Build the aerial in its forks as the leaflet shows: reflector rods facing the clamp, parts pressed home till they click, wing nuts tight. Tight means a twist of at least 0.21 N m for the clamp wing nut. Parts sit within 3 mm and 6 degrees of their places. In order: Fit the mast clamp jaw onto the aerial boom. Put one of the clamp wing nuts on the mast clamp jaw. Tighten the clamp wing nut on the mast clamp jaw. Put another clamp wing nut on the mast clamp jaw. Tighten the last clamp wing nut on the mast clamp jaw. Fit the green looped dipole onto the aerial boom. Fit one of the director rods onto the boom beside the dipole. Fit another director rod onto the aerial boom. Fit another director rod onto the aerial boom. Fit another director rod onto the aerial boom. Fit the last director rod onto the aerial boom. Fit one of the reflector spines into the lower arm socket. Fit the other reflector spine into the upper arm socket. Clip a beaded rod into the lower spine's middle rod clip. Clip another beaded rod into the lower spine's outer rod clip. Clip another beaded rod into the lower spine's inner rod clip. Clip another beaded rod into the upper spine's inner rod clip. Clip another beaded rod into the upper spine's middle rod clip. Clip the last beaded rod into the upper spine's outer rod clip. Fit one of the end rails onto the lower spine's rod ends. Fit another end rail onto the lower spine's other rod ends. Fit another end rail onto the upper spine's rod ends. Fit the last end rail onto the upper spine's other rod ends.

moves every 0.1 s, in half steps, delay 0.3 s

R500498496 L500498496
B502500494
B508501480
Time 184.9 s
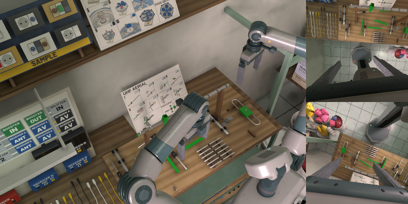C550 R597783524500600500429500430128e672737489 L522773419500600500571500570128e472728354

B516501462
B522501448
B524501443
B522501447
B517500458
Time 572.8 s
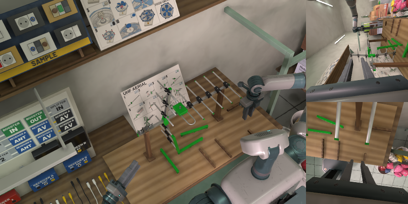C550 R608859517500600500585500553030e692789511 L460820428559484579514599509031e467875320

hold
hold
hold
hold
L505512506498498505500
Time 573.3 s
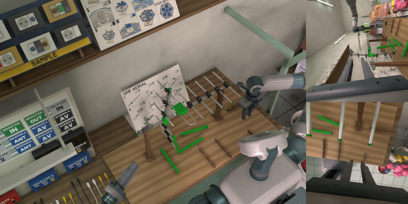C550 R607859517500600500585499553030e691789511 L459820428559484579514599509031e467875320

L512526519495498512500
L523552537491496522500
L529574553487494531500e492494502
L534590563483492538500e489492501
L534594568481490541500e483488502
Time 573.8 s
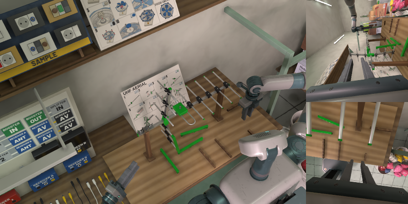C550 R607859516500600500585499553030e691789511 L460823430559487580511599508031e467875320

L534596568480490544500e479486506
L533596566481492546500e474486511
L533596566481492546500e472486516
L533594564480492544500
L533592564480492544500
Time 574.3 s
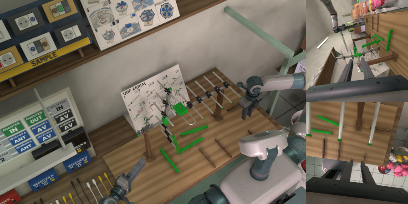C550 R607859516501600500585499553030e691789511 L467840442555510583486599497031e465874321

L530592563480492544500
L530590563480492544500e483510560
L530588563480490544500e495522574
L529588562480490544500e505532585
L528584560480490544500e513538592
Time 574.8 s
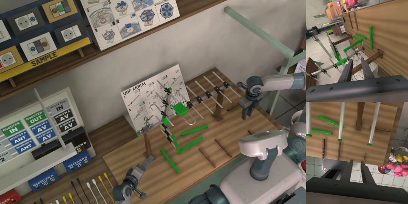C550 R607859517501600501585499553030e691789511 L474861457543539582456588482031e459872327

L529580557480490544500e521542595
L530574554482490545500e532542598
L532570546482490545500e539542595
L534564541482490545500e547542593
L539556532482490545500e552540588
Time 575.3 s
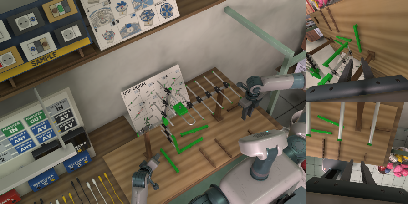C550 R607859517501600500585499553030e691789511 L480880470522561576432566467031e461878344

L541548524484490544500e557536581
L544538511485490546500e559534573
L547528501487490545500e561532563
L550516488489492544500e559528555
L548506480492492542500
